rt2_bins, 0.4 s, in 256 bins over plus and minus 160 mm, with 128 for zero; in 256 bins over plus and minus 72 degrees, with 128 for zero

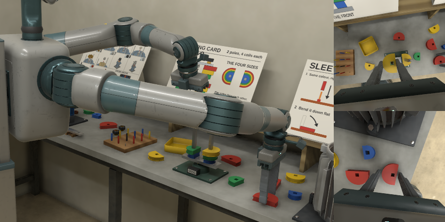R 623 -526 21, 0 0 -100, -94 -34 0, 66. L 573 -194 212, 28 8 -96, 26 -97 0, 46. Base. Camera -483 -1404 707, 58 76 -29, 80 -60 5

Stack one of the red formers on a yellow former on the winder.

0 128 128 128 128 128 128 220 128 129 95 128 128 128 182 128 128 128
